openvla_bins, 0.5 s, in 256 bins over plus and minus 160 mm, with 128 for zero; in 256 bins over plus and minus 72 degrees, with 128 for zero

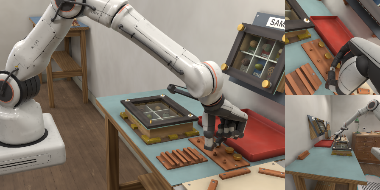R 232 165 1107, 0 95 33, 67 -24 70, 2, tips 24 49 155, 26 83 156, 9 63 92, -14 58 82, -31 58 74. Base. Camera 555, 1 -94 -33

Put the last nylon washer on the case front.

78 82 141 128 128 128 1 128 128 128 128 128 128 128 128 128 128 129 128 128 128 128 128 128 128
